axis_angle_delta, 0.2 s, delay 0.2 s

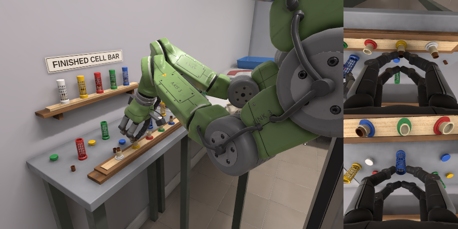R 552 -84 890, 34 0 -94, -1 100 0, 17, tips 18 -16 146, 18 17 146, -18 6 142, -18 -5 142. L 485 75 866, 44 0 -90, -1 100 0, 8, tips 19 12 146, 18 -11 146, -18 -7 144, -18 6 144. Base. Camera 29 509 1191, 51 -77 -38, -83 -55 -1

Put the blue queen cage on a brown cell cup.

right position: -4.6 -4.9 5.5; rotation: -0.33 0.94 -0.12 0.1; gripper: 0.1; thumb: 0.0 3.9 -2.5; index: 0.0 -5.2 -4.1; middle: 0.0 -3.7 -3.0; ring: 0.0 3.8 -3.1
left position: 0.0 0.1 0.1; rotation: -0.04 0.12 0.99 0.9; gripper: 1.5; thumb: 0.0 0.5 0.0; index: 0.0 -0.5 0.0; middle: 0.0 -0.4 0.1; ring: 0.0 0.5 0.1
base: 0.0 0.0 0.0
